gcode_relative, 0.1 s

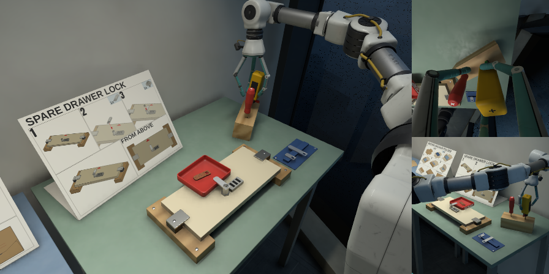R 627 -414 148, -16 8 -98, -54 -84 2, 47, tips 0 -33 198, 24 -9 194, -16 25 198. Base. Camera 83 406 625, 56 -59 -58, -71 -71 3

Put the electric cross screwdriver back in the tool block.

G91 G1 X0.0 Y0.0 Z0.0 A0.0 B0.0 C0.0 S100.6
M100 (thumb) 0.0 4.2 -0.5
M100 (index) 5.9 7.7 -1.0
M100 (middle) -6.3 0.7 -0.7
